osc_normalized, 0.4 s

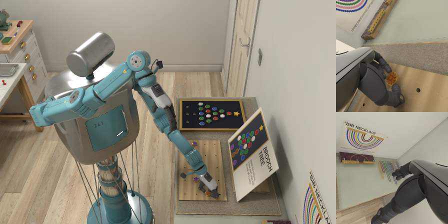R 505 56 621, 0 0 -100, 100 0 0, 96, tips 15 -12 123, 21 106 124, 4 106 125. L 553 275 16, 0 0 -100, -96 -27 0, 19, tips 17 -22 107, 17 -69 108, 7 -44 74. Base. Camera 1201 -436 1386, -61 45 -65, 61 79 -3

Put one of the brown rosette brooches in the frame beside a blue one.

[0.000, 0.000, 0.000, 0.000, 0.000, 0.000, -1.00, 0.000, 0.000, 0.000, 0.000, 0.000, 0.000, 0.000, 0.000, 0.000, 0.001, 0.001, -0.022, 0.000, 0.000, 0.000, 0.73, 0.004, -0.026, 0.000, -0.001, 0.019, -0.001, 0.000, 0.000, 0.000, 0.000, 0.000, 0.000]
